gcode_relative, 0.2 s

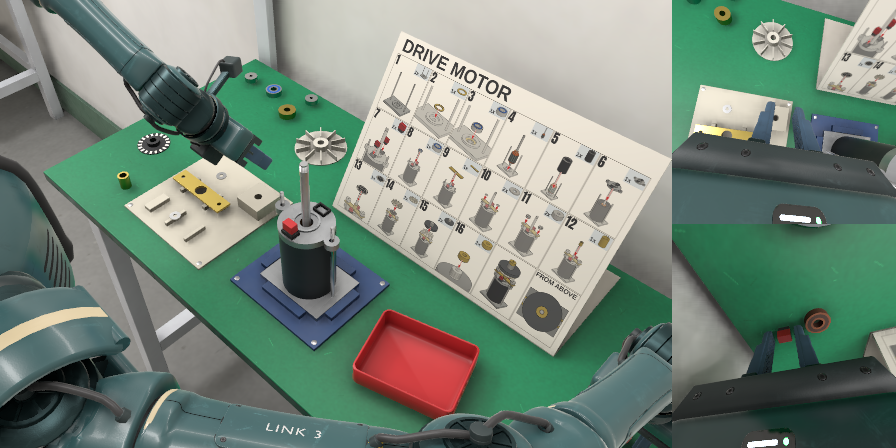R 555 -526 822, 20 0 -98, 2 100 0, 28. L 496 101 915, 58 -1 -82, 0 -100 2, 26. Base. Camera 39 -546 1587, 48 49 -73, 72 -70 0

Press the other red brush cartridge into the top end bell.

T1 G91 G1 X-0.5 Y0.7 Z-0.1 A0.0 B0.0 C0.0 S0.5
